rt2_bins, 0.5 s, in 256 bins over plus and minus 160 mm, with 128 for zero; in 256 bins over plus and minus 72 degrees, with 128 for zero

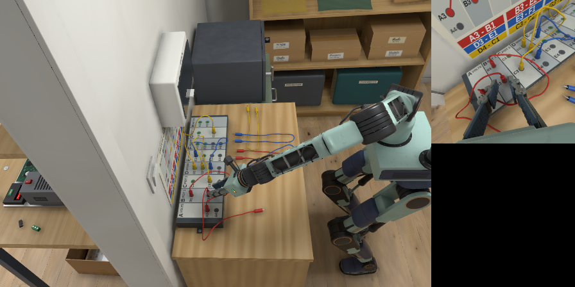R 671 190 860, 64 -23 -73, -37 -93 -3, 28. Base. Camera 506 942 2005, 12 -65 -75, -99 -7 -10

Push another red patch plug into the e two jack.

0 67 142 131 126 171 148 204 128 128 128
